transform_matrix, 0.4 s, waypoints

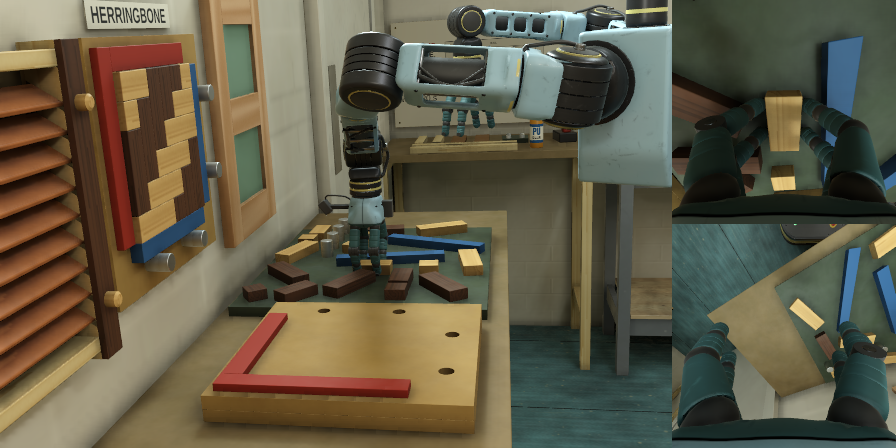R 493 -196 248, 0 0 -100, 0 100 0, 112, tips 19 -66 131, 19 66 131, -19 66 131, -19 -66 131. L 497 171 36, 0 0 -100, 45 -89 0, 36, tips 19 25 131, 19 -27 131, -19 -27 131, -19 27 131. Base. Camera -368 1252 462, 64 -73 -24, -76 -64 -7
right matrix: -1.000 0.000 -0.002 0.493 0.000 1.000 0.000 -0.196 0.002 0.000 -1.000 0.248; gripper: 0.112; thumb: 0.019 -0.066 0.131; index: 0.019 0.066 0.131; middle: -0.019 0.066 0.131; ring: -0.019 -0.066 0.131
left matrix: 0.893 0.450 0.001 0.497 0.450 -0.893 -0.002 0.171 0.000 0.002 -1.000 0.036; gripper: 0.036; thumb: 0.019 0.025 0.131; index: 0.019 -0.027 0.131; middle: -0.019 -0.027 0.131; ring: -0.019 0.027 0.131
base: 0.000 0.000 0.000

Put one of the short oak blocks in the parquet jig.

right matrix: -1.000 0.000 -0.001 0.493 0.000 1.000 0.000 -0.196 0.001 0.000 -1.000 0.248
left matrix: 0.885 0.467 -0.001 0.497 0.467 -0.885 -0.002 0.172 -0.001 0.001 -1.000 0.047; gripper: 0.016; thumb: 0.019 0.016 0.129; index: 0.019 -0.013 0.128; middle: -0.019 -0.013 0.128; ring: -0.019 0.015 0.128
